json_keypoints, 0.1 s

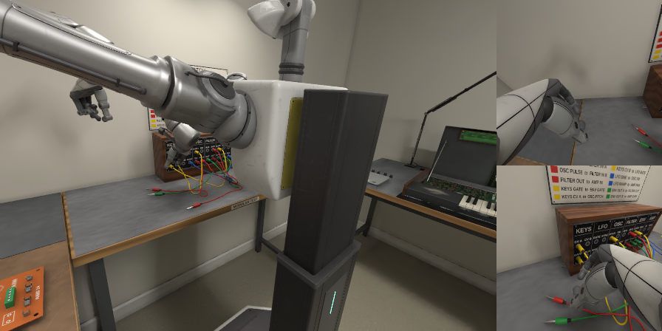R 556 150 124, 36 39 -85, 73 -68 0, 5, tips 17 35 123, 18 66 124, 7 46 80, -11 44 71. L 499 375 336, 12 -23 -97, -89 -47 0, 5, tips 17 -35 122, 18 -66 124, 7 -47 80, -11 -43 71. Base. Camera -347 495 451, 70 -64 -32, -65 -75 6
{"right": {"points": [512.5, 103.0, 225.4, 546.7, 158.2, 123.8, 565.0, 141.2, 123.7], "thumb": [17.1, 35.2, 122.5], "index": [18.4, 66.5, 123.6], "middle": [7.2, 46.3, 79.7], "ring": [-11.1, 43.5, 71.5]}, "left": {"points": [484.9, 402.2, 451.4, 488.5, 368.9, 335.5, 510.5, 380.5, 335.5], "thumb": [17.2, -35.3, 122.3], "index": [18.4, -66.3, 123.9], "middle": [7.0, -46.5, 79.9], "ring": [-10.5, -43.1, 71.5]}, "base": [0.0, 0.0, 0.000]}

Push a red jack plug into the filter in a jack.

{"right": {"points": [516.5, 107.3, 184.3, 551.0, 162.4, 82.6, 569.1, 145.6, 82.7], "thumb": [17.2, 35.4, 122.1], "index": [18.4, 66.6, 123.4], "middle": [7.1, 46.4, 79.9]}, "left": {"points": [484.9, 402.9, 451.1, 488.6, 369.5, 335.3, 510.4, 381.0, 335.3], "thumb": [17.0, -35.5, 122.2], "index": [18.3, -65.9, 123.8], "middle": [7.0, -46.7, 79.9], "ring": [-10.6, -43.2, 71.2]}, "base": [0.0, 0.1, 0.000]}
